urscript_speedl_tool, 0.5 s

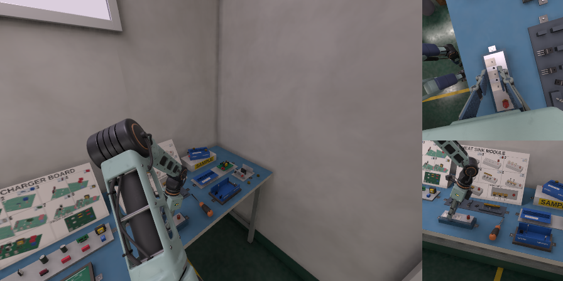R -215 658 472, -26 94 -23, -67 0 74, 27. Base. Camera 1569, 0 42 91, 100 0 0

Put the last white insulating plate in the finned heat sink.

speedl(in_tool([0.002, 0.001, -0.005, -0.01, 0.01, 0.00]), a=5)
rq_move(177)
set_base([0.000, 0.000, 0.000])
